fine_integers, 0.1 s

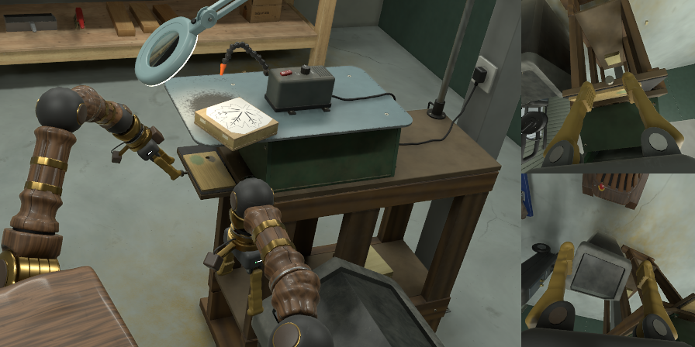R 364 12 127, 0 0 -100, 0 100 0, 100. L 491 562 15, 65 -12 -75, 17 99 -1, 45. Camera -196 -766 1047, 49 67 -57, 85 -52 12
36448,1191,12678,11,-31414,32,10000,49069,56242,1476,2031,24168,-931,4541

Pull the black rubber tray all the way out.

36447,1165,12663,9,-31412,37,10000,51309,56026,-461,2100,23816,-856,3041
